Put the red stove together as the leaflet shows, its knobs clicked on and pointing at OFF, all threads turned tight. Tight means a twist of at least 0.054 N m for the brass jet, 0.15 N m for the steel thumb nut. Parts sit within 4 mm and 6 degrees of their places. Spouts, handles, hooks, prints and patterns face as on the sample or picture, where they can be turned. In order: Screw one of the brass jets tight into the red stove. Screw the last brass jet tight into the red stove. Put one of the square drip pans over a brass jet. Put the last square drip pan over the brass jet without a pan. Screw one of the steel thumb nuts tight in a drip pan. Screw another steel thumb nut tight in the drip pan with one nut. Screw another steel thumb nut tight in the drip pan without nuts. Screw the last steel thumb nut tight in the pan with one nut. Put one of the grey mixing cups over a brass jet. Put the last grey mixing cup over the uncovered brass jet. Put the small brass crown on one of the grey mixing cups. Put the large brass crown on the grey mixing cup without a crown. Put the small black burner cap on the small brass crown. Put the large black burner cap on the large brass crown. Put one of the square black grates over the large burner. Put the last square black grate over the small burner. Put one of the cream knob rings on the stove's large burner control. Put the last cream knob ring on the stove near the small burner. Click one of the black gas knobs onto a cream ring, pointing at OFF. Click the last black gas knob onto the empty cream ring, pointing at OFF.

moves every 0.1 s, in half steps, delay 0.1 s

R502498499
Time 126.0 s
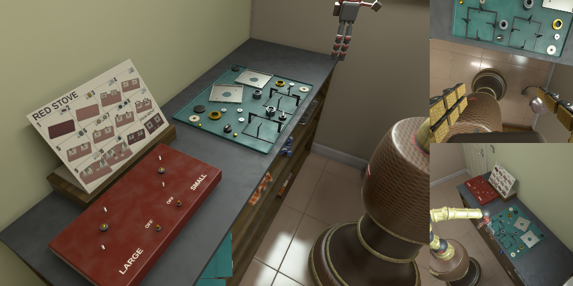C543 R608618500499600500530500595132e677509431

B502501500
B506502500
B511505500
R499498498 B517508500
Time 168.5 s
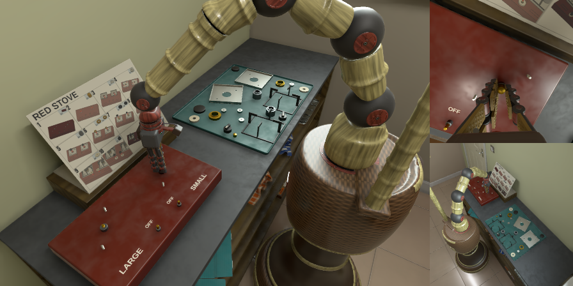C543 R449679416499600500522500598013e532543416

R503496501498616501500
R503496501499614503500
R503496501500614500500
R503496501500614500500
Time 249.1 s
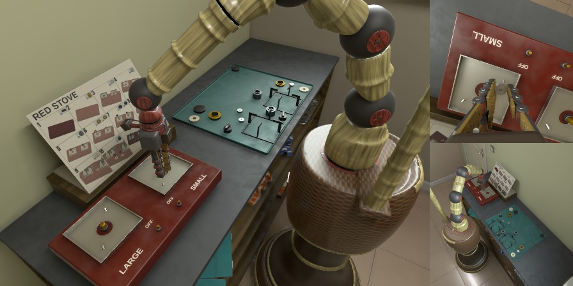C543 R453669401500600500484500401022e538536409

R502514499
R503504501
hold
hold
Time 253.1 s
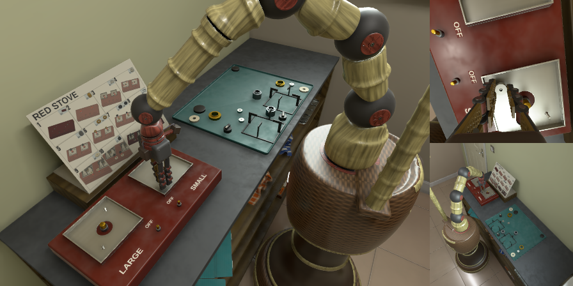C543 R452679401499600499434500575022e533541409

R504498500500618500500
R504498500500618500500
R503498501500616500500
R503498501500616500500
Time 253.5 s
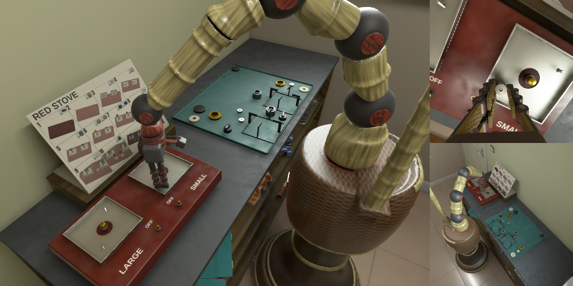C543 R452679401499600499513501599022e533541409

R503498501500616500500
R503498501500616500500
R503498501500618500500
R502498499500618500500
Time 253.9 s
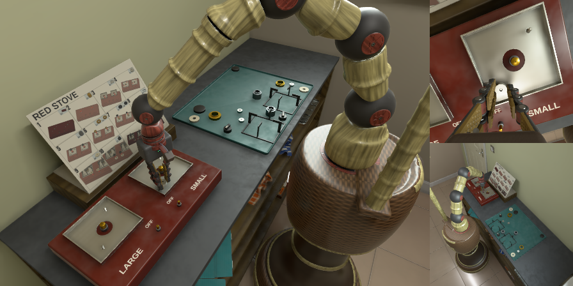C543 R453679401499600499583501556022e533541409

R502498499500616500500
R503498501500616500500
R501498502500616500500
R501496502500616500500
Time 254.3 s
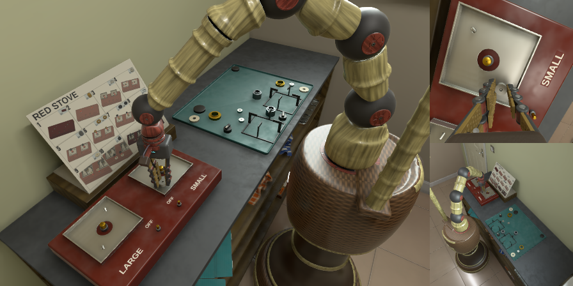C543 R453679401499600500597501475022e533541409

R501496502500618500500
R501496502500618500500
R501496502500608500500
R501496502500568500500
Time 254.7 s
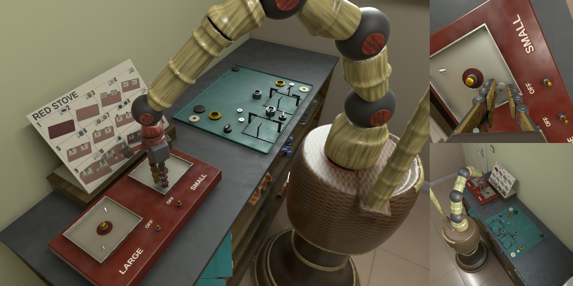C543 R453679400499600500545500411022e533542409

R502496503500526500500
hold
hold
R502496503500500500510
R502496503500500500509e486496499
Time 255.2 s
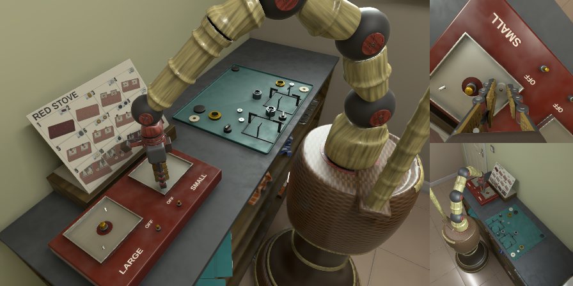C543 R453679400499600500526500403022e533542409

Re486496499
hold
R503496501
hold
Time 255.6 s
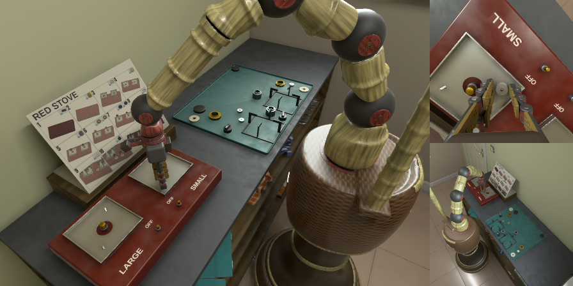C543 R452679401499600500526500403031e533541409

R503496501500492500506
R503492501500452500500
R503488501500410500500
R503488501498388501500
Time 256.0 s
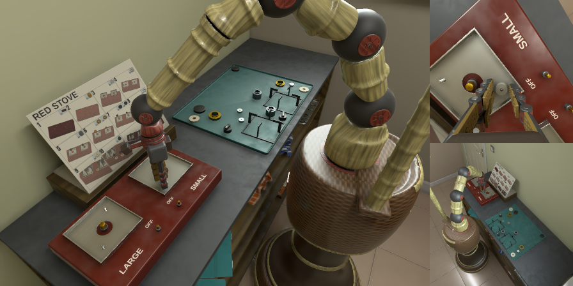C543 R453679401500600500547500412031e533541409

R503494501498384501500
R501496502500384500500
R501496502500384500500
R503496501500384500500
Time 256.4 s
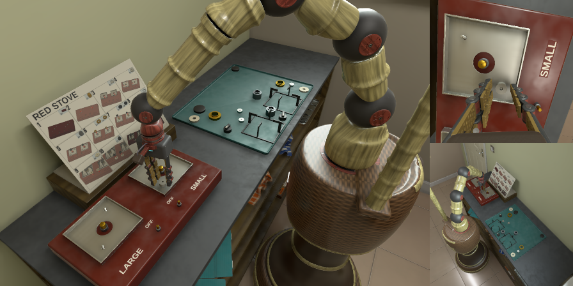C543 R452678401499600500597501476037e533540409

R504496502500384500500
R504496502500382500500
R503496501500382500500
R503498501500384500500
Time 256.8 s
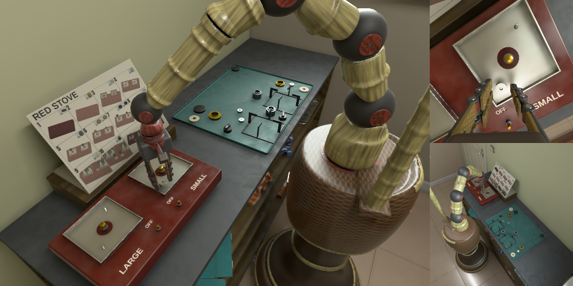C543 R453678401499600500582501558037e533540409

R503496501500384500500
R503496501500384500500
R503496501500384500500
R504498502500384500500
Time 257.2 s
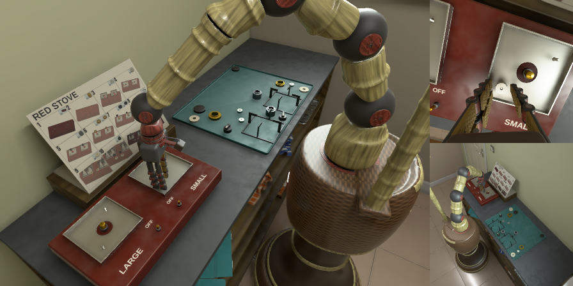C543 R453678401499600500511500599037e533540409

R501496502500384500500
R501496502500384500500
R503496501500382500500
R504496502500382500500
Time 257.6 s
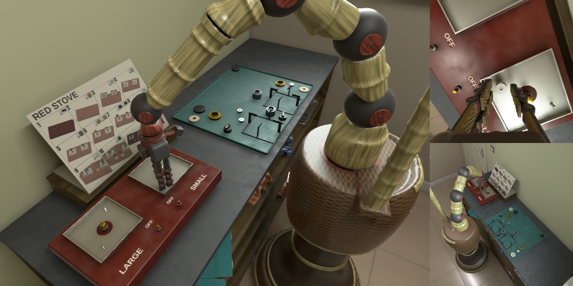C543 R452678401499600500433500574037e533540409

R503496501500384500500
R503496501500384500500
R503498501500384500500
R503496501500384500500
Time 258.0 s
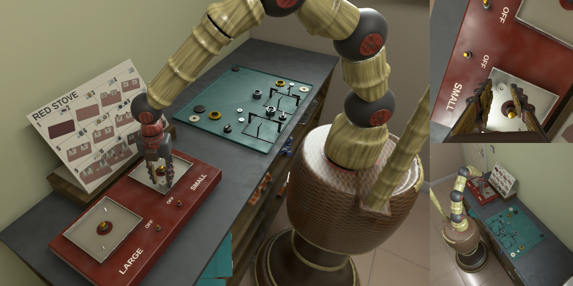C543 R453678401499600500400499498037e533540409

R503496501500384500494
R503496501500384500500
R503498501498384501500
R503500501498384501500
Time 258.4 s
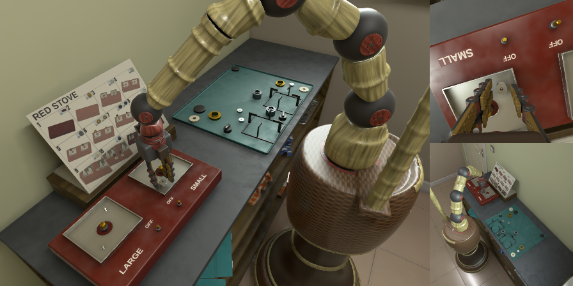C543 R453678401499600500435500424037e533540409

R504502502500390500500
R502502503500430500500
R503500501500474500475
hold
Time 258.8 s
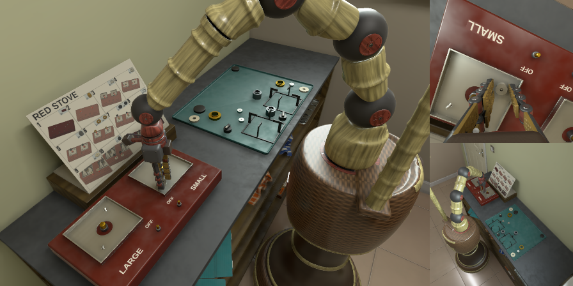C543 R452679401499600500493499400030e533541409

hold
hold
hold
hold
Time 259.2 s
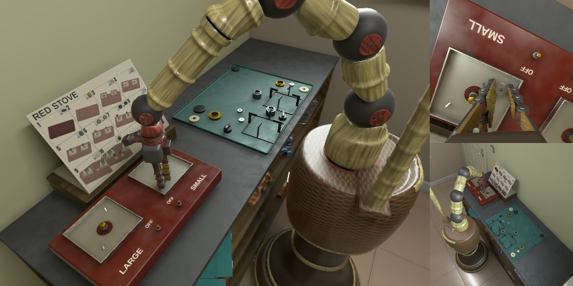C543 R452679401499600500493500400022e533541409

hold
hold
R504494502500508500500
R504496502500546500500
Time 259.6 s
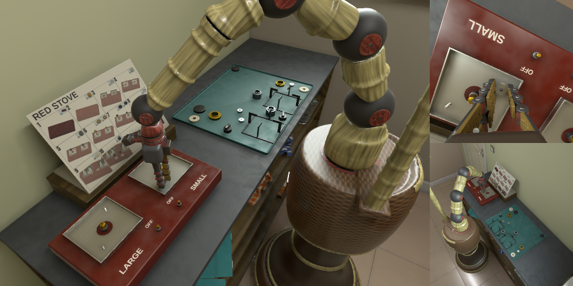C543 R452679401499600500492500400022e533541409

R504496502500590500500
R504496502500612500500
R504496502500616500500
R504496502500618500500
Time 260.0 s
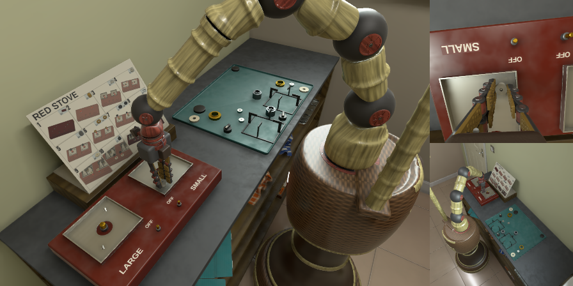C543 R452679401499600500435499424022e533541409

R503496501500618500500
R503496501500616500500
R503496501500616500500
R503496501500616500500
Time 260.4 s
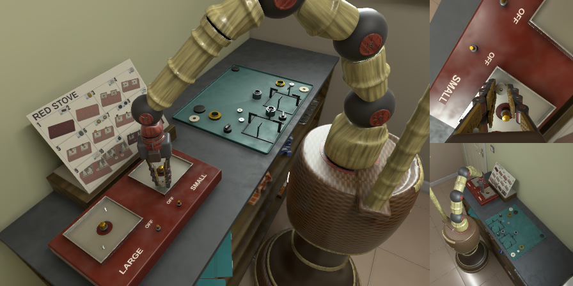C543 R452680401499600500400499499022e533541409

R503496501500618500500
R503496501500618500500
R503496501500616500500
R503496501500616500500
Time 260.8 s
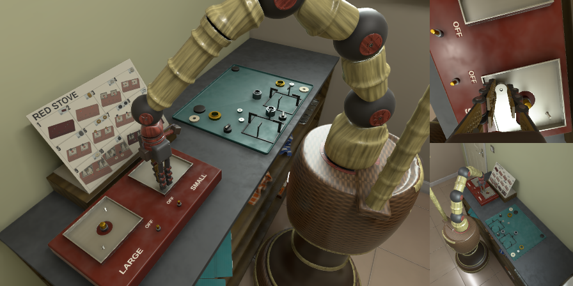C543 R453680401499600500434500575022e533541409

R503496501500616500500
R503496501500616500500
R503496501500618500500
R503496501500618500500
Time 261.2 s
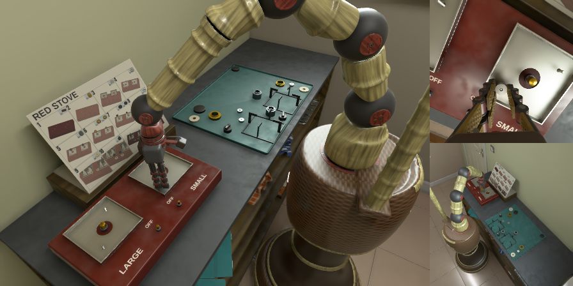C543 R453680401500600500512500599022e533541409

R503496501500616500500
R503496501500616500500
R503496501500616500500
R503496501500616500500
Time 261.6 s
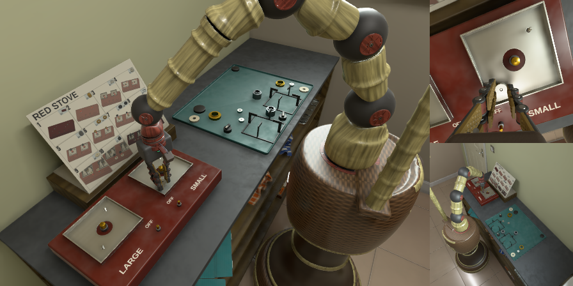C543 R453680401500600499583501556022e533541409

R503496501500618500500
R503496501500618500500
R503496501500616500500
R503496501500616500500
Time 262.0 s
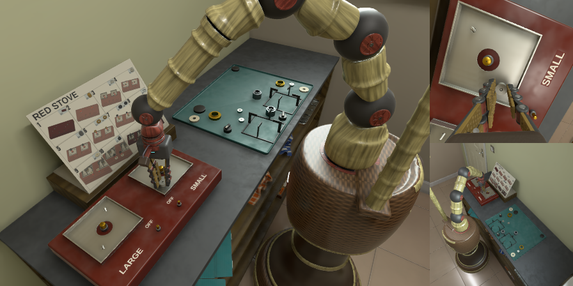C543 R453680401499600499597501475022e533541409

R503496501500616500500
R504496502500616500500
R504496502500610500500
R504496502500570500500
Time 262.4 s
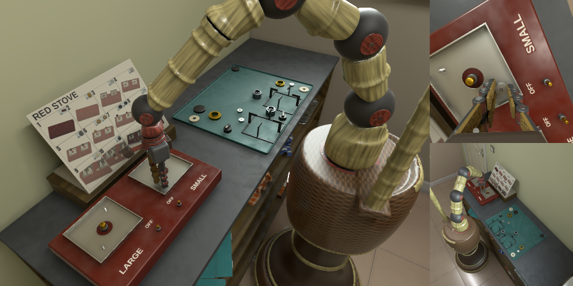C543 R452680401499600499546500411022e533541409

R504496502500526500500
hold
hold
R504496502500500500510
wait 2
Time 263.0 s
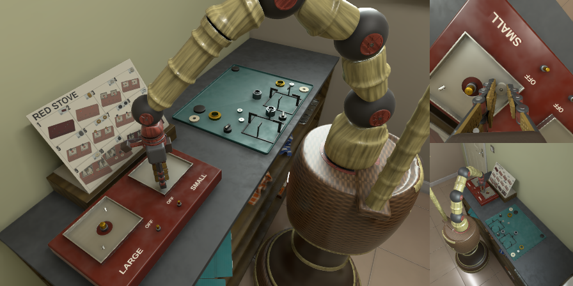C543 R452680401499600499526500403022e533541409

hold
hold
hold
R502496499500492500505
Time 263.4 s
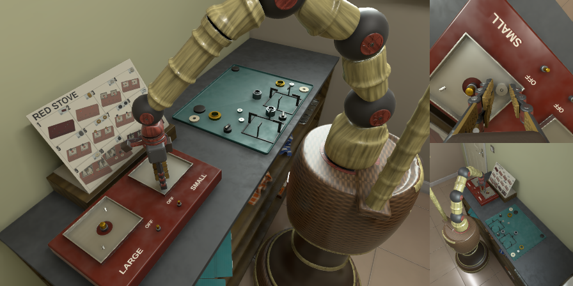C543 R453680401499600499526500403032e533541409

R502490499500452500500
R503486501500410500500
R502488503500388500500
R504494502500384500500
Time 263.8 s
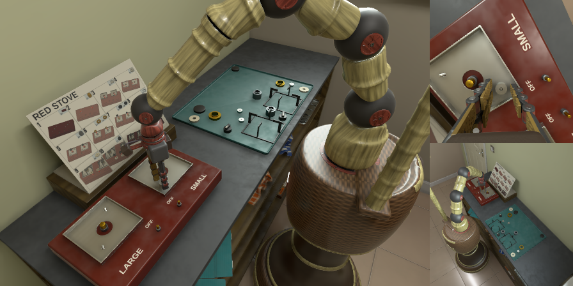C543 R453679401499600500556500417037e534541409

R501496502500384500500
R503496501500384500500
R503496501500384500500
R503496501500384500500
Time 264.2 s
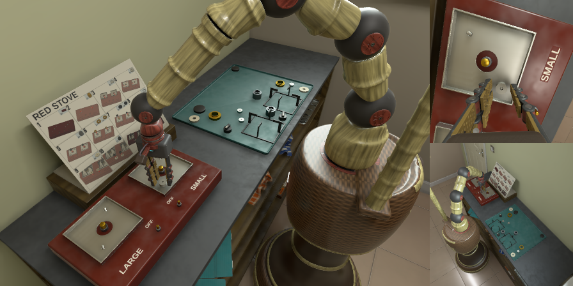C543 R453678401499600500599501487037e534541409

R503496501500382500500
R503496501500382500500
R501498502500384500500
R501496502500384500500
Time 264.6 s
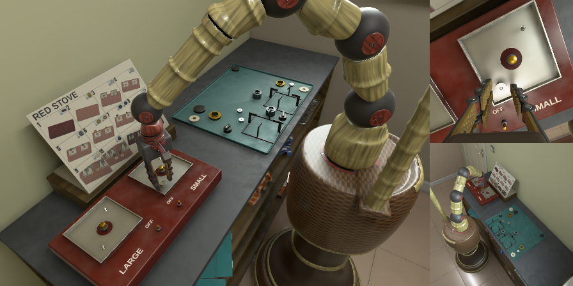C543 R453678401499600500575501566037e534541409

R504496502500384500500
R504496502500384500500
R503496501500384500500
R501496502500384500500
